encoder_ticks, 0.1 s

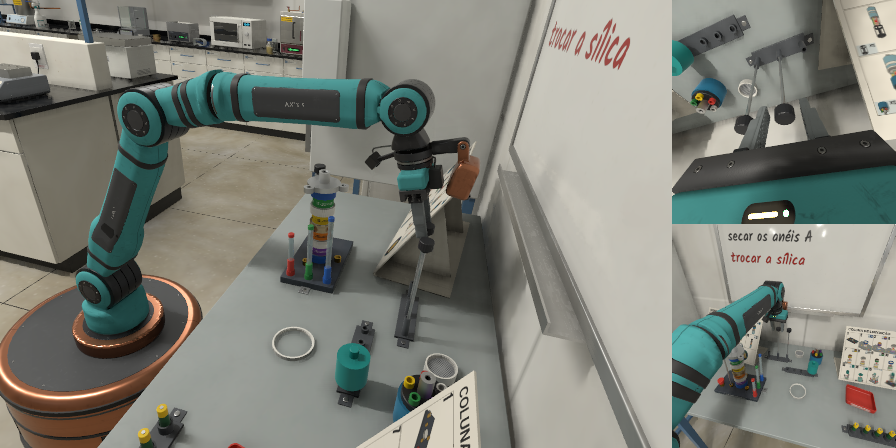R joints 10 22 63 0 78 0, 925 -146 229, 29 -5 -96, 16 99 0, 42. Camera 855 -831 588, -12 87 -49, 98 18 7
2156,2299,2763,2046,2934,2047,42

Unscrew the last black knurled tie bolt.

2156,2302,2745,2046,2949,2047,42
